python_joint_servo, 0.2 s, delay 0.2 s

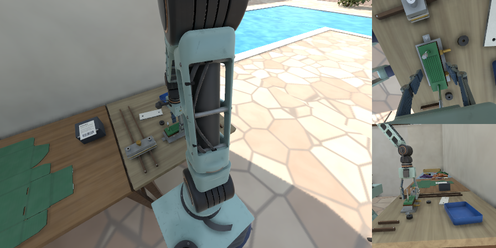R joints 12 15 -5 126 2 39 -108, 388 -105 76, 0 1 -100, 100 -2 0, 74. Torso joints 294. Camera -15 94 626, 54 -34 -77, -54 -84 0
arm.servo_j([0.217, 0.267, -0.079, 2.198, 0.041, 0.682, -1.880])
arm.gripper.move(0.074)
torso.move(0.294)

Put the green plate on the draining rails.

arm.servo_j([0.217, 0.273, -0.078, 2.205, 0.040, 0.665, -1.878])
